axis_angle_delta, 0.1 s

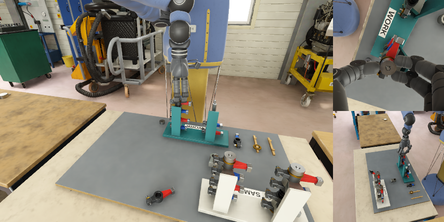R 678 -161 191, 0 1 -100, 100 8 0, 22, tips 0 -27 159, 15 19 160, -15 16 160. Base. Camera 1342 -215 525, -86 0 -51, 1 100 -1

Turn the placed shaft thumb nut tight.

position: 0.0 0.1 0.0; rotation: -0.10 -0.01 1.00 4.5; gripper: 2.9; thumb: 0.0 -0.3 0.0; index: 0.0 0.3 0.0; middle: 0.0 0.3 0.0
base: 0.0 0.0 0.0
